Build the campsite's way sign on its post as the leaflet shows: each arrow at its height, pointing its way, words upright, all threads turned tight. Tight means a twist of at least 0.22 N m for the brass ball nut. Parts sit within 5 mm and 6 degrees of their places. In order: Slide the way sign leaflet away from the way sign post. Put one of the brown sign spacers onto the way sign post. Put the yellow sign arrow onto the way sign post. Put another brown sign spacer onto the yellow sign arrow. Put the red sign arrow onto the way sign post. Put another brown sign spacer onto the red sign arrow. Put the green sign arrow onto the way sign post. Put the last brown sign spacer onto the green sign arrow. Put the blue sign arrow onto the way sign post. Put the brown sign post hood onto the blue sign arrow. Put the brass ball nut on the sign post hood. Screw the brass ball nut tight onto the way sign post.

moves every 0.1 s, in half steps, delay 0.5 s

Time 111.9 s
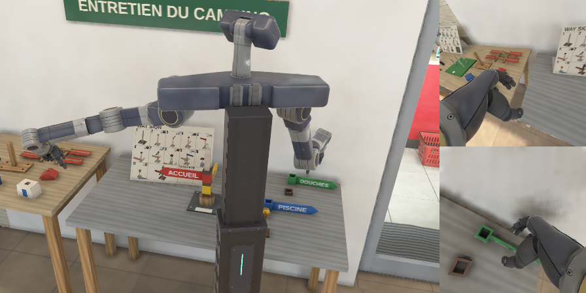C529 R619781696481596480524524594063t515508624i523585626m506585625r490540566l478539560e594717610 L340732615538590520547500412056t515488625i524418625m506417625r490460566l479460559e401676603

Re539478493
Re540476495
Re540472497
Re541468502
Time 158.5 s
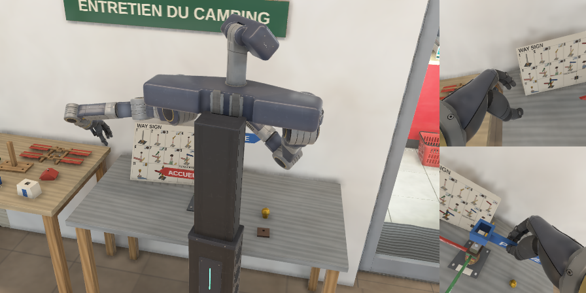C529 R510712652487599503520500598003t515535625i523553625m506554625r490543556l478542551e570705595 L374732668542591502504500400056t515488625i524418625m506417625r490460566l479460559e424676631

R503526497
R502524499
R500520498
R501518496
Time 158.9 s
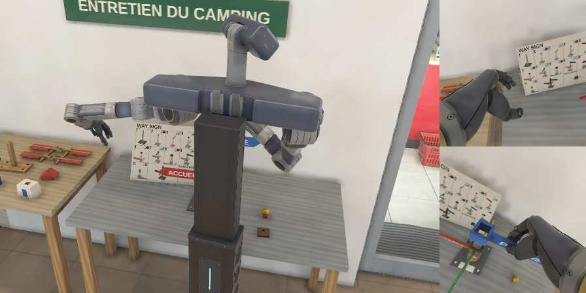C529 R509715647487599503523500597003t515535625i523553625m506554625r490543556l478542551e570707592 L374732668542591502504500400056t515488625i524418625m506417625r490460566l479460559e424676631

R499520498
R497522497
R497524497
R499528498
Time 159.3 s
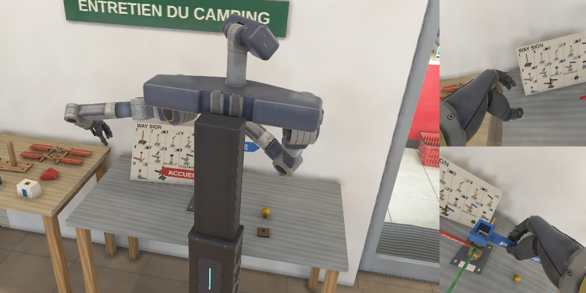C529 R509720647487599503523500597003t515535625i523553625m506554625r490543556l478542551e570710589 L374732668542591502504500400056t515488625i524418625m506417625r490460566l479460559e424676631

R499530498
R497530497
R497518497
hold
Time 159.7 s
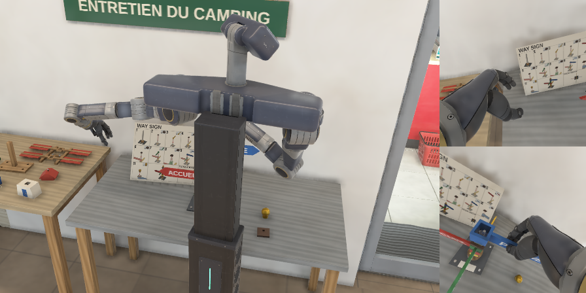C529 R509725647487599503523500597003t514535625i523553625m506554625r490543556l478542551e571711587 L374732668542591502504500400056t515488625i524418625m506417625r490460566l479460559e424676631

hold
hold
R499504498501500504500
R503506497502500507500
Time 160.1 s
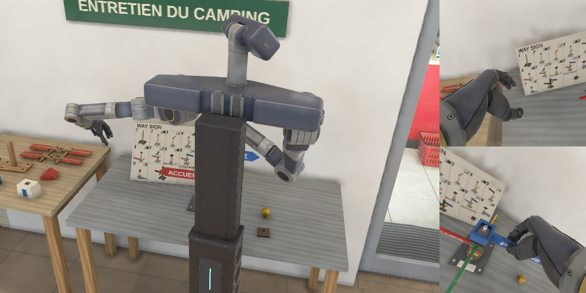C529 R509732647487599503523500597003t514535624i523553625m506554625r490543556l478542551e572713584 L374731668542591502504500400056t515488625i524418625m506417625r490460566l479460559e424676631

R501504496
hold
hold
R500502498t503513496i499492497m500496498
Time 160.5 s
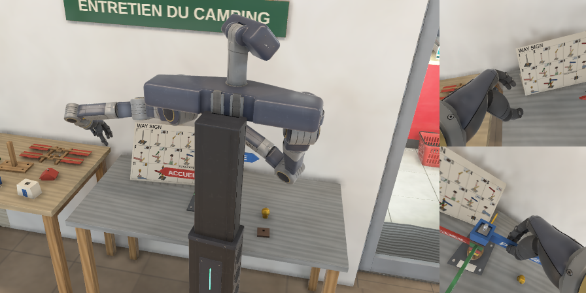C529 R509732647487599503523500597003t514535624i523553625m506554625r490543556l478542551e572714583 L374732668542591502504500400056t515488625i524418625m506417625r490460566l479460559e424676631

Rt501504499i500497499m500499499
Rt500499500i500501500m500501500
R499498498t500498500i500502500m500502500
R499496498t500497500i500504500m500504500
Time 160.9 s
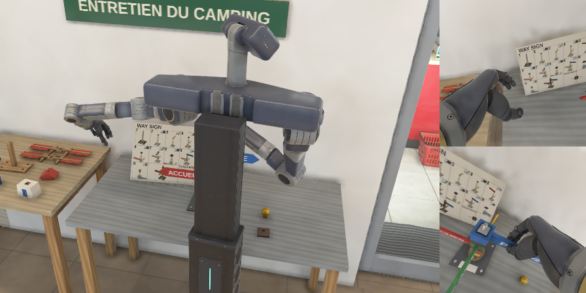C529 R509733647484599504524500597003t514535625i523553625m506554625r490543556l478542551e572715581 L374732668542591502504500400056t515488625i524418625m506417625r490460566l479460559e424676631

R500492498t500496500i500504500m500505500e504494511
R505476497t501490500i499514500m500512501r500498504l500498504
R512458495t501483500i500521500m500519501l500499503
R517438488t501477500i500527500m500523501r500498507l501498506
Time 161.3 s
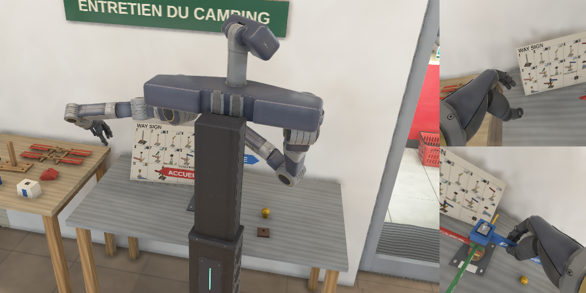C529 R509734647484599504523500597006t514533625i524554626m506555625r490543556l478542551e573715581 L374732668542591502504500400056t515488625i524418625m506417625r490460566l479460559e424676631

R526426477500498498500t501474500i500527500m500525500r500500504l500500503
R544440455499496494500t500475499i500525500m500526499r500500503l500500503
R561466434498494491500t500484499r500500502l500500502
R568490422498494491500i500508499r500500502e532524452
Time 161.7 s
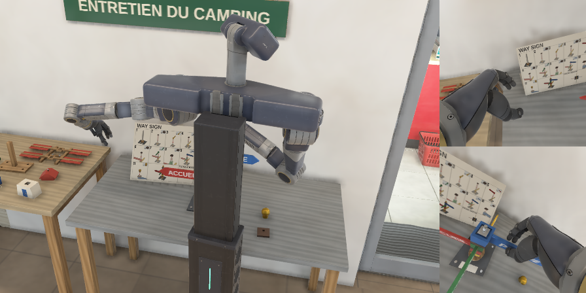C529 R509730647484599504523500597021t514527625i523562626m507564625r490542557l478541553e573714583 L374732668542591502504500400056t515488625i524418625m506417625r490460566l479460559e424676631

R569506416498494489500r500500502e533532432
R569522418498492489500i500501500r500500502l501500501e523540405
R564534423498494491500e507542376
R549536440498496493500r500499501e482536368
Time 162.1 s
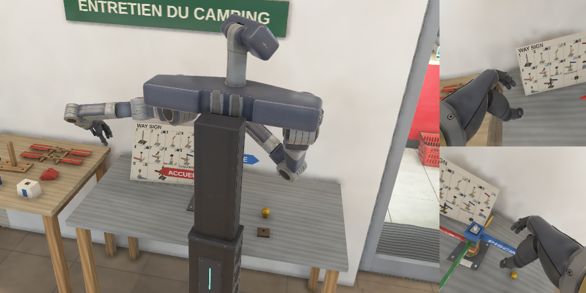C529 R517717640487599504522499598084t515496625i523597626m507595626r490541563l478540557e574713585 L374732668543590502504500400056t515488625i524418625m506417625r490460566l479460559e424676631

R533534456499496494500l500499501
R527532463
R527534465501498496500e400492353
R529550464501498496500e412468353
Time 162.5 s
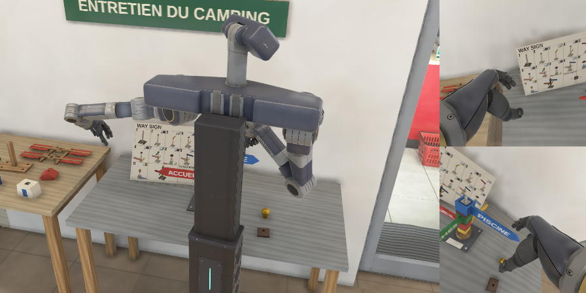C529 R532720624493600503516498599094t515492624i523601625m507601625r490541565l479540559e581720569 L374732668543590502504500400056t515488625i524418625m506417625r490460566l479460559e424676631

R532570460499498494500e435450361
R534582461499498494500
R531592464
R526600469500498498500
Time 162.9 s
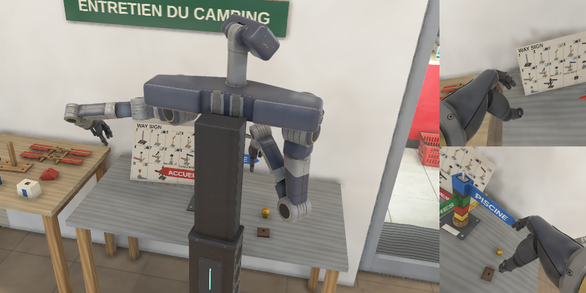C529 R539727615496600502514498599094t515492624i523601626m507601625r490540566l479539560e570725538 L374732668542591502504500400056t515488625i524418625m506417625r490460566l479460559e424676631

R523602475
R520600476
R520600476502500499500
R518598478
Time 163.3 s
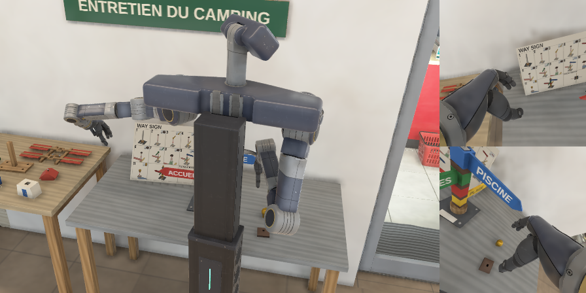C529 R546742607500600502512499599094t515492624i523601626m507601625r490540566l479539560e555716508 L374732668542591502504500400056t515488625i524418625m506417625r490460566l479460559e424676631

R517594479500498498500
R514582485
R511568490
R506548493
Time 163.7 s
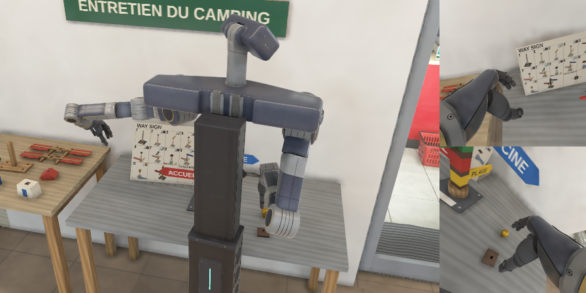C529 R551765602501600502511498599094t515492624i523601626m507601625r490540566l479539560e553708497 L374732668542591502504500400056t515488625i524418625m506417625r490460566l479460559e424676631

R503530497
R502516499
hold
hold
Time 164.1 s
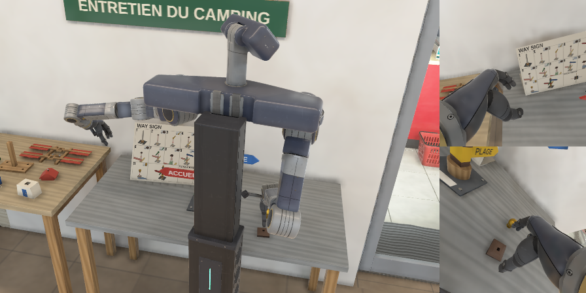C529 R554784598502600502510498599094t515492624i523601626m507601625r490540566l479539560e554708497 L374732668542591502504500400056t515488625i524418625m506417625r490460566l479460559e424676631

R503518497t500502500i500499499m500498500
R503540497t500506500i500496500m500494500
R502552499i500496500
R502550500t500505500i500495500m500494500
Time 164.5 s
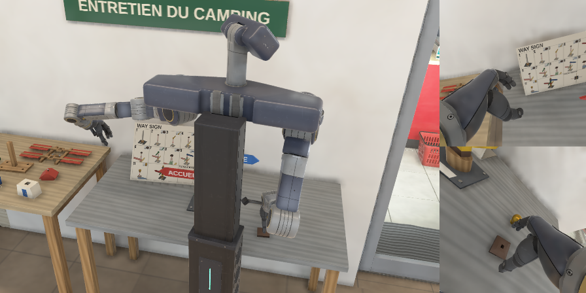C529 R554790598502600502510498599094t515492624i523601626m507601625r490540566l479539560e554710499 L374732668542591502504500400056t515488625i524418625m506417625r490460566l479460559e424676631

R500536498t500505500i500495500m500494500
R500520498t500505500i500496500m500495500
R500508498t500505500i500495500m500495500
Rt500505500i500495500m500495500
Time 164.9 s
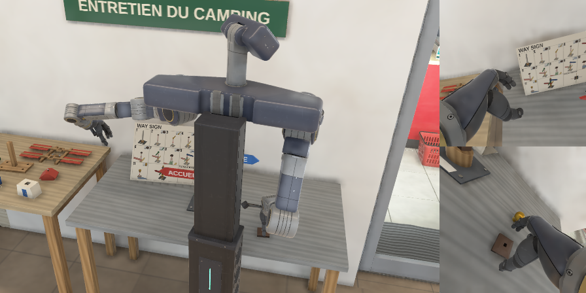C529 R555796597502600502510498599087t515496624i523598625m507597625r490540566l479539560e553711500 L374732668542591502504500400056t515488625i524418625m506417625r490460566l479460559e424676631

Rt500506500m500495500
Rt500506500i500495500m500495500
Rt501506500i500495500m500495500
Rt501507500m500495500
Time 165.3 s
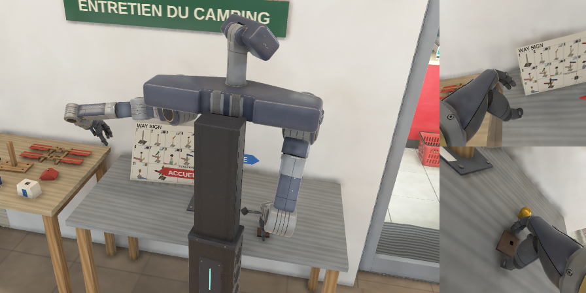C529 R555803598502600502510498599076t515501624i523593625m507590625r490540566l479539560e553713504 L374732668542591502504500400056t515488625i524418625m506417625r490460566l479460559e424676631

Ri500495500m500495500
Rt500507500i500495500m500495500
Rt500507500i500495500m500495500
Ri500495500m500495500
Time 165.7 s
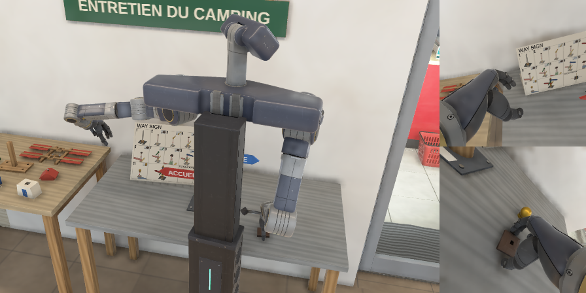C529 R555803598502600501510498599067t514504624i523587625m506585625r490540566l479539560e553713504 L374732668542591502504500400056t515488625i524418625m506417625r490460566l479460559e424676631

Rt500507500i500495500m500495500
Ri500495500m500495500
Rt500502501i500495500m500501500
Ri501500500m500499500
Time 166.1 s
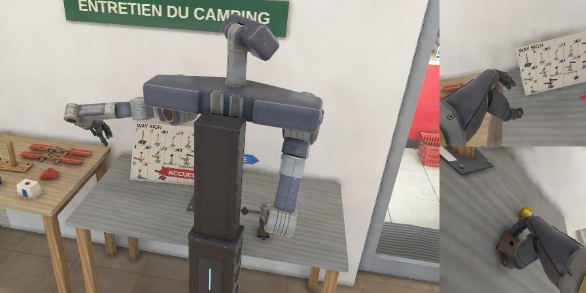C529 R555803598502600501510498599058t515507624i523581625m506579625r490540566l479539560e553713504 L374732668542591502504500400056t515488625i524418625m506417625r490460566l479460559e424676631

Rt501507500i500499499m500498499l500500499
Rt501512499i500497499m500495499r500500497l501500497
Ri499496499
Rr500500497
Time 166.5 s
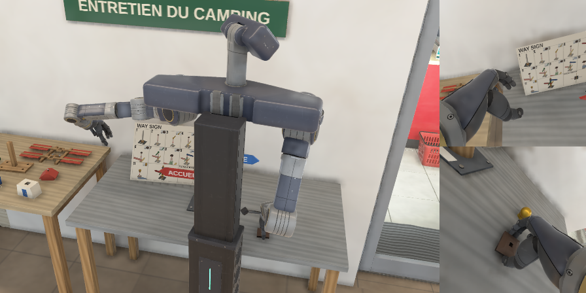C529 R555803598502600502510498599052t515509624i523576626m506575625r490540566l479539560e553713504 L374732668542591502504500400056t515488625i524418625m506417625r490460566l479460559e424676631

Ri500496500r500500497l501501497
hold
Rr500500497
Rr500500497l500500498
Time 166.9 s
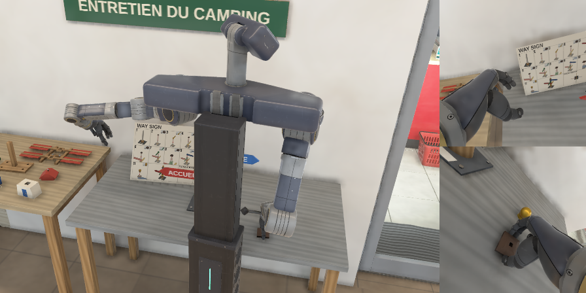C529 R555803598502600501510498599051t515510624i524575625m507575625r490540564l479539558e553713504 L374732668542591502504500400056t515488625i524418625m506417625r490460566l479460559e424676631

hold
R502498499r500501497l500500498
R502480499
R500456498
R498430500r499501499l500501499
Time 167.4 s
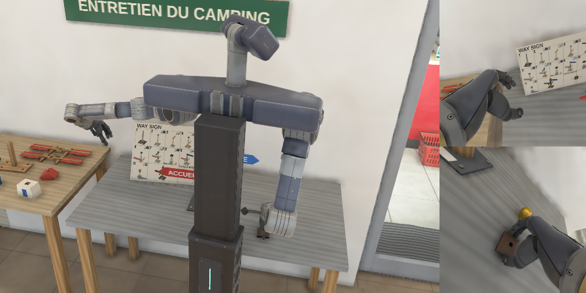C529 R555803598502600501510498599050t515510624i524575625m507575625r490540560l479540554e553713504 L374732668542591502504500400056t515488625i524418625m506417625r490460566l479460559e424676631

R495412503
R487402509
R481398518500502500500r500502499l500501499
R476398525
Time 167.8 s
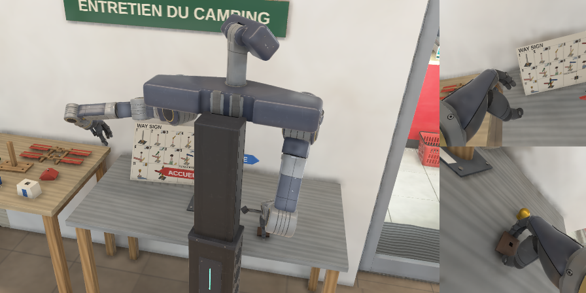C529 R555800598502600502510498599050t515510624i524575625m507575625r491541557l479540552e553712503 L374732668542591502504500400056t515488625i524418625m506417625r490460566l479460559e424676631

R471402526500502500500
R471402528500502500500
R470402530500502500500
R470400532500502500500
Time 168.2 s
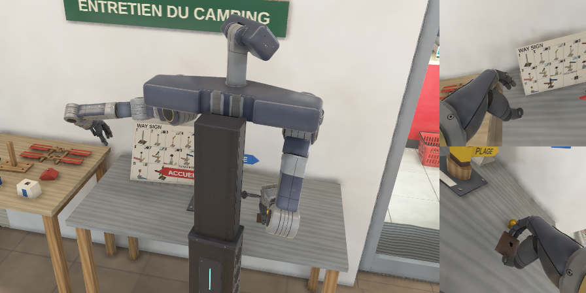C529 R553781600502600502511498599050t515510624i524575625m507575625r490541557l479541552e553709498 L374732668542591502504500400056t515488625i524418625m506417625r490460566l479460559e424676631

R470402530500502500500
R471412528500502502500
R471422526500502502500
R474434525
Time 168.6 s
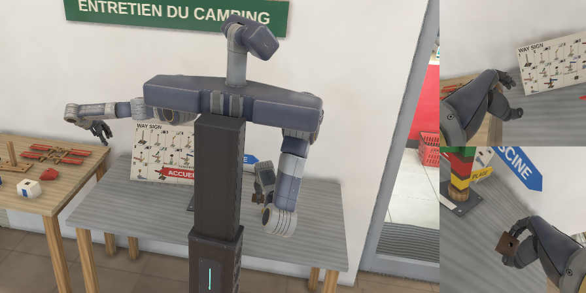C529 R546759606502600502512498599050t515510624i524575625m507575625r490543556l478542551e551710500 L374732668542591502504500400056t515488625i524418625m506417625r490460566l479460559e424676631

R482456516
R490474508e622508644
R490478508498502500500e613486646
R487474509e570474628
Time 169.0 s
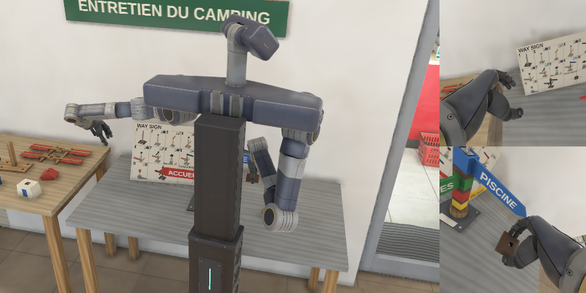C529 R539738613502600502514497599050t515510624i524575625m507575625r490543556l478542551e554719514 L374732668542591502504500400056t515488625i524418625m506417625r490460566l479460559e424676631

R485472513e529476595
R480470516e506478579
R464456530e483468599
R447446549500502502500
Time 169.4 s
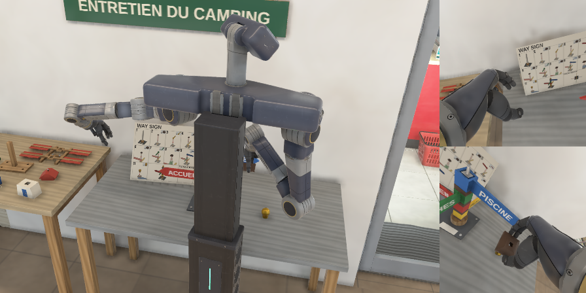C529 R535729617503600502515497599050t515510624i524575625m507575625r490543556l478542551e575725543 L374732668542591502504500400056t515488625i524418625m506417625r490460566l479460559e424676631

R433452564501504502500
R428468569
R428486569500502500500
R431498564
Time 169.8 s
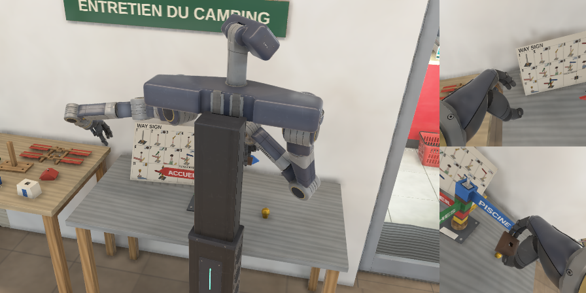C529 R531723621503600502516498599050t515510624i524575625m507575625r490543556l478542551e584720566 L374732668542591502504500400056t515488625i524418625m506417625r490460566l479460559e424676631

R444508552502502500500
R459514542
R477518525
R491518512
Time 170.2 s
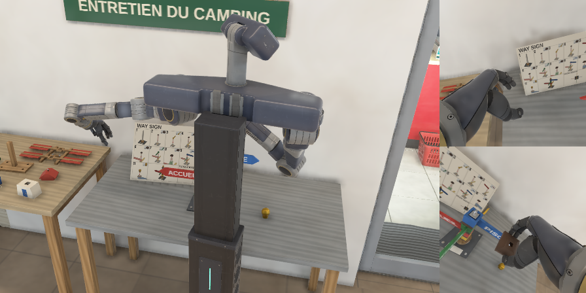C529 R516714635502600501518498598050t515510624i524575625m507575625r490543556l478542551e574710589 L374732668542591502504500400056t515488625i524418625m506417625r490460566l479460559e424676631

R500512502
hold
hold
hold
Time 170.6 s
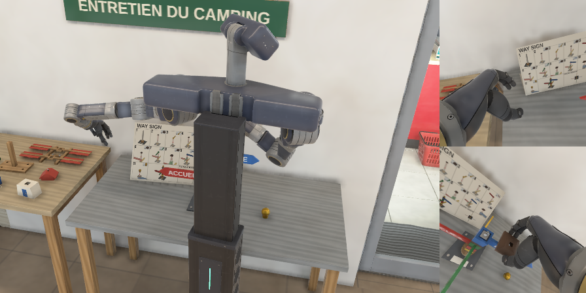C529 R504716646503600501519498598050t515510624i524575625m507575625r490543556l478542551e564703596 L374732668542591502504500400056t515488625i524418625m506417625r490460566l479460559e424676631

hold
hold
hold
R503498497
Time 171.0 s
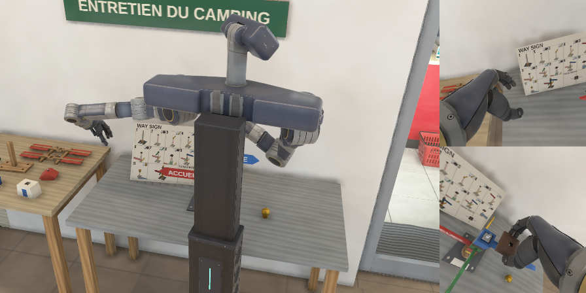C529 R504718647502600502519498598050t515510624i524575625m507575625r490543556l478542551e563703596 L374732668542591502504500400056t515488625i524418625m506417625r490460566l479460559e424676631

hold
hold
Rt501510500i499495499
hold
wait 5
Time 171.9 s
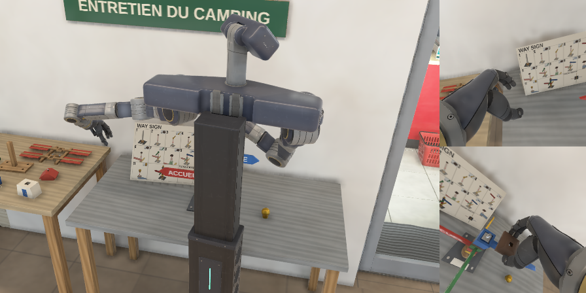C529 R504718647503600502519498598050t515510624i524575625m507575625r490543556l478542551e564703596 L374732668542591502504500400056t515488625i524418625m506417625r490460566l479460559e424676631

R483498502
R466500506498498501500
R454500510498496501500e471476520
R454500512498496501500
R463500510498496500500
R476502505498496500500
R489504502
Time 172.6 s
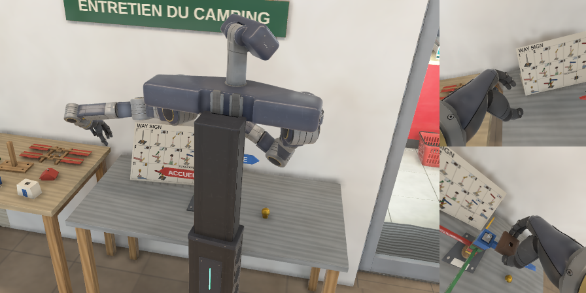C529 R502718648502600502519498598050t515510624i523575625m507575625r490543556l478542551e563703597 L374732668542591502504500400056t515488625i524418625m506417625r490460566l479460559e424676631

R498504500
R503506497
R503508497
R501510496
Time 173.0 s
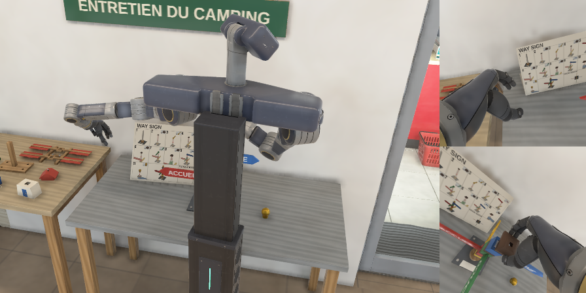C529 R493719650502600499516500599050t515510624i523575625m507575625r490543556l478542551e556698600 L374732668542591502504500400056t515488625i524418625m506417625r490460566l479460559e424676631

R500512498
R500514498
R501516496
R503516497
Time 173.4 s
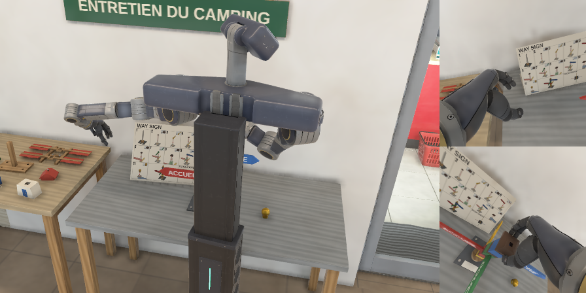C529 R491720651502600499515501599050t515510624i523575625m507575625r490543556l478542551e555698600 L374732668542591502504500400056t515488625i524418625m506417625r490460566l479460559e425676631

R503512497
R501508496
R501506496
hold
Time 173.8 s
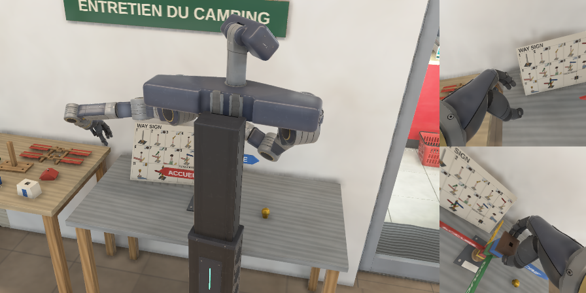C529 R491723651502600499515501599050t515510624i523575625m507575625r490543556l478542551e555699599 L374732668542591502504500400056t515488625i524418625m506417625r490460566l479460559e424676631

hold
hold
Rt500505500i500498500m500498500
Rt499500500i500499500m500499500
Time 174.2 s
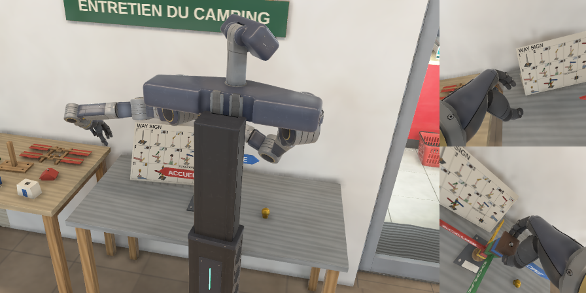C529 R491726651502600499515501599050t515510624i523575625m507575625r490543556l478542551e556700598 L374732668542591502504500400056t515488625i524418625m506417625r490460566l479460559e424676631

Rt500498500i500501500m500501500
Rt500497500i500503500m500503500
Rt500496500i500504500m500504500
Ri500508500m500509500r500499502l500499501
Rt500501500m500507500r500497503l501498505
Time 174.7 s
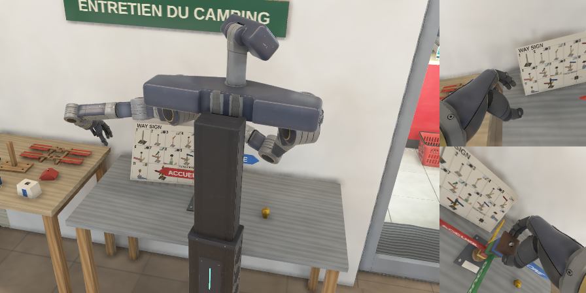C529 R491727651502600499515501599050t515510624i523576625m507575625r490543556l478542551e556701598 L374732668542591502504500400056t515488625i524418625m506417625r490460566l479460559e424676631

Rr500498506l500499504
Rr500499504l501498504
Rl500499504
Rr500500502l501499504
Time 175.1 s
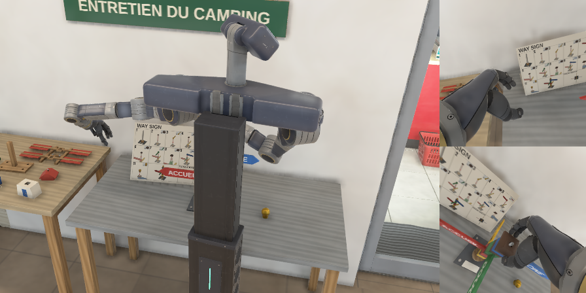C529 R491727651502600499515501599056t515507625i524578625m507578626r490543556l478542551e556701598 L374732668542591502504500400056t515488625i524418625m506417625r490460566l479460559e424676631

Rr500500502l500501503
R500500498r500500502l500500502
Rr500500502l500500501
Rr500500502
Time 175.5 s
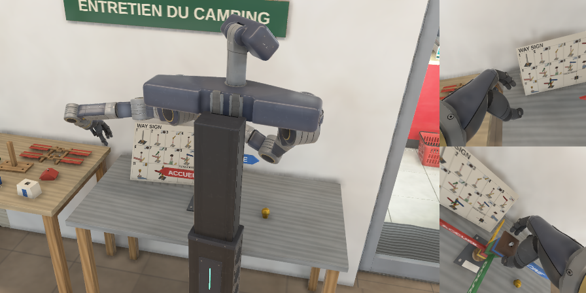C529 R491727651502600499515501599062t515508625i524585625m507585626r490540561l478540555e556701598 L374732668542591502504500400056t515488625i524418625m506417625r490460566l479460559e424676631

R503496497t500492500i500509500m500509500r500500502
R503492497t500491500
R501482496
R501470496
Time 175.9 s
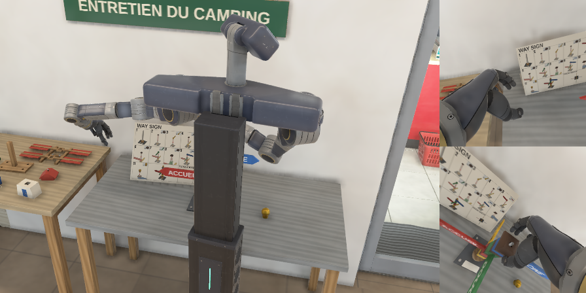C529 R491727651502600499515501599062t515508625i524585625m507585626r490540563l478539559e556701598 L374732668542591502504500400056t515488625i524418625m506417625r490460566l479460559e424676631

R504454491i500501500
R511436480
R521454462
R539502441500502500500e531526483
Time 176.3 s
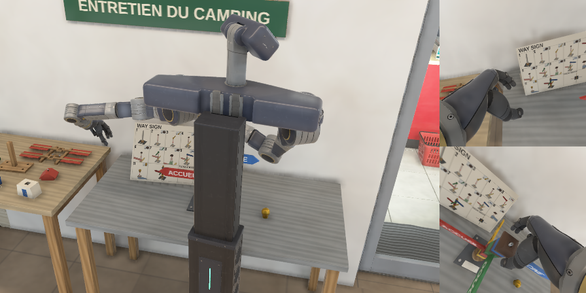C529 R491726651502600499515501599077t515501625i524593626m507593626r490540566l478539560e556700598 L374732668542591502504500400056t515488625i524418625m506417625r490460566l479460559e424676631

R548542427
R551556426
R552562428500502500500
R553564433
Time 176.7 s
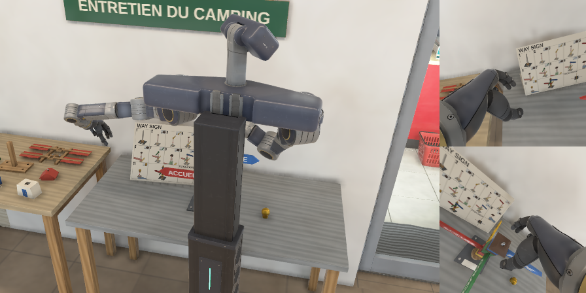C529 R492715648502600499515500599080t515499625i524594625m507594626r490540566l478539560e555698600 L374732668542591502504500400056t515488625i524418625m506417625r490460566l479460559e424676631

R558566440
R562566447500502500500e551548399
R561562459e541542388
R556554470e522534384
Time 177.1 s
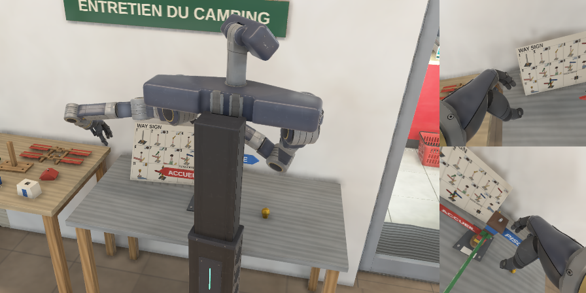C529 R502724633502600500516500599080t515499624i524594625m507594626r490540566l478539560e564707592 L374732668542591502504500400056t515488625i524418625m506417625r490460566l479460559e424676631

R553548478e492528369
R546542486500500500500e445518345
R543536494e415500350
R545536494500502500500e421486384
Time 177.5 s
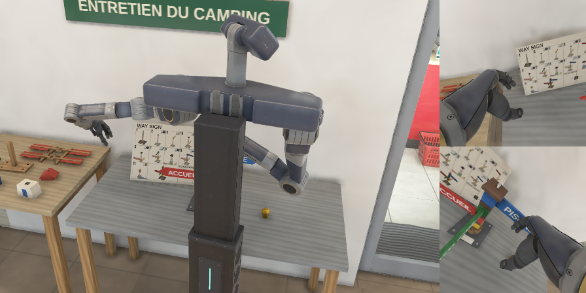C529 R515738622501600500517500598080t515499624i524594625m507594626r490540566l478539560e575719572 L374732668543590502504500400056t515488625i524418625m506417625r490460566l479460559e424676631

R548538499
R559548504
R575556514
R582562520502502500500
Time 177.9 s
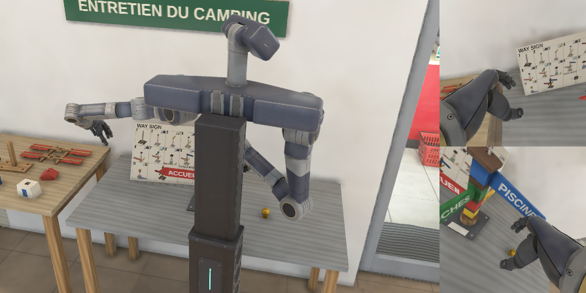C529 R526748618500600499517501598080t515499625i524594625m507594626r490540566l478539560e573726542 L374731668542591502504500400056t515488625i524418625m506417625r490460566l479460559e424676631

R581562521
R575562520
R570562519
R550560514
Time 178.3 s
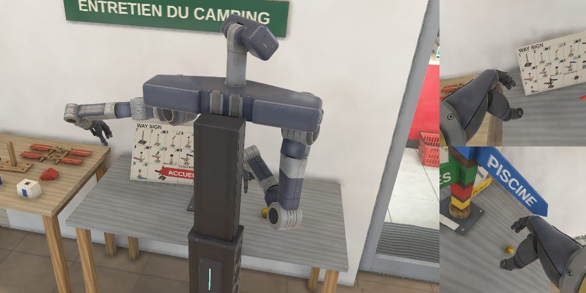C529 R537758619500600499518501598080t515499625i524594625m507594626r490540566l478539560e559722522 L374732668542591502504500400056t515488625i524418625m506417625r490460566l479460559e424676631

R531554507
R518540502
R508528500502502500500
R502514499
